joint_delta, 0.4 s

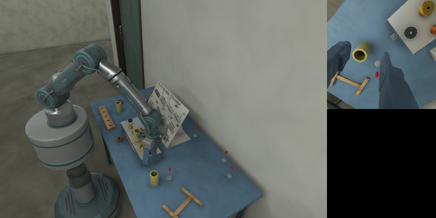R joints 50 45 92 1 43 8, 418 -458 162, 0 1 -100, 85 53 1, 58. Torso joints 271. Base. Camera 113 -1123 1009, 39 70 -60, 88 -47 1

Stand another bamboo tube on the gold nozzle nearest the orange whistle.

R528567429493497410500 B500500500
